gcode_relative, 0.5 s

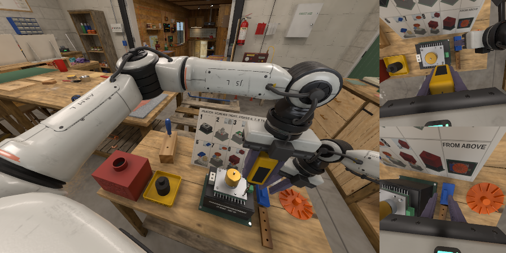R 513 -112 71, -6 28 -96, 19 -94 -29, 34. L 411 -28 247, 0 0 -100, 23 -97 0, 42. Base. Camera 146 41 576, 70 38 -61, 47 -88 0

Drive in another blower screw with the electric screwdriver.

T2 G91 G1 X43.4 Y8.9 Z34.2 A-0.1 B0.0 C-1.5 S31.7
